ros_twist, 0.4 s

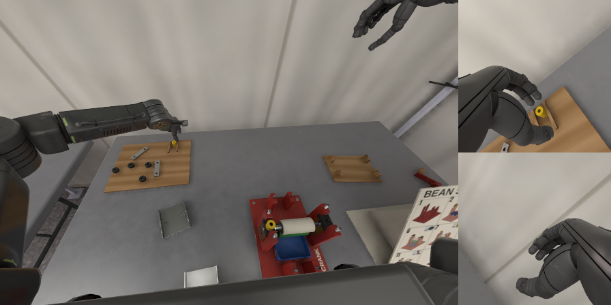R 531 -361 1227, 28 10 -96, 90 33 29, 35, tips 12 15 104, 18 63 105, 3 63 105, -11 64 102, -23 65 92. L 628 166 873, -1 0 -100, -100 -5 1, 37, tips 13 -14 105, 20 -64 105, 5 -64 105, -8 -34 56, -18 -33 50. Base. Camera 131 -8 1334, 64 -6 -77, -9 -100 0

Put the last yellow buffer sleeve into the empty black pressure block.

right_twist: {linear: {x: 0.000, y: 0.000, z: 0.000}, angular: {x: 0.00, y: 0.00, z: 0.00}}
right_gripper: {position: 0.035}
right_thumb: {thumb_x: 0.000, thumb_y: 0.000, thumb_z: 0.000}
right_index: {index_x: 0.000, index_y: 0.000, index_z: 0.000}
right_middle: {middle_x: 0.000, middle_y: 0.000, middle_z: 0.000}
right_ring: {ring_x: 0.000, ring_y: 0.000, ring_z: 0.000}
right_little: {little_x: 0.000, little_y: 0.000, little_z: 0.000}
left_twist: {linear: {x: 0.121, y: 0.091, z: -0.065}, angular: {x: 0.00, y: 0.01, z: 0.52}}
left_gripper: {position: 0.037}
left_thumb: {thumb_x: 0.000, thumb_y: 0.000, thumb_z: 0.000}
left_index: {index_x: 0.000, index_y: 0.000, index_z: 0.000}
left_middle: {middle_x: 0.000, middle_y: 0.000, middle_z: 0.000}
left_ring: {ring_x: 0.000, ring_y: 0.000, ring_z: 0.000}
left_little: {little_x: 0.000, little_y: 0.000, little_z: 0.000}
cmd_vel: {linear: {x: 0.000, y: 0.000}, angular: {z: 0.000}}
